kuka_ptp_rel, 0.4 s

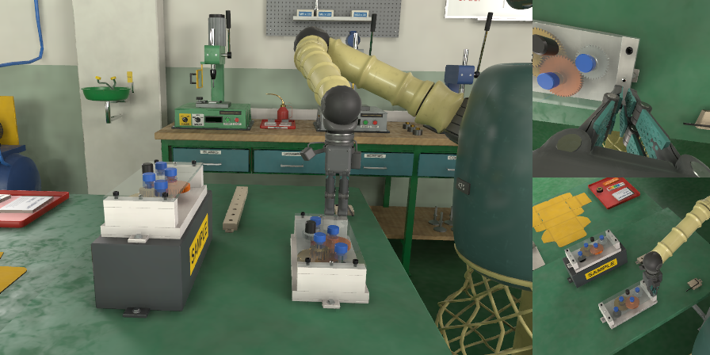R joints 118 29 72 127 108 72 -73, 510 24 943, -1 1 -100, -26 -97 -1, 8. Torso joints 552. Base. Camera 762 1029 1271, -9 -97 -25, -100 9 2

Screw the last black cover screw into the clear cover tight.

PTP_REL {A1 4.41, A2 -0.75, A3 -4.39, A4 0.88, A5 1.83, A6 -4.01, A7 43.80}
GRIP(0.2)
